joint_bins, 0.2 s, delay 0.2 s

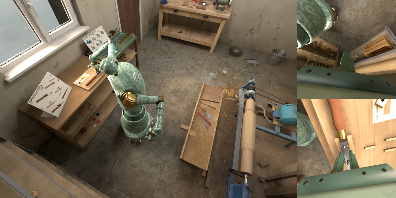R joints 75 121 -94 111 113 -70 -28, 212 -602 823, 0 0 -100, 59 -81 0, 17. L joints -52 0 67 120 117 -98 -57, 67 456 747, 45 -25 -86, 51 86 1, 0. Torso joints 238. Base. Camera 294 927 2059, -29 -53 -80, -88 48 0

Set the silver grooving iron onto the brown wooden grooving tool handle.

128 127 126 128 126 130 128 0 128 128 128 128 128 128 128 0 128 128 128 128
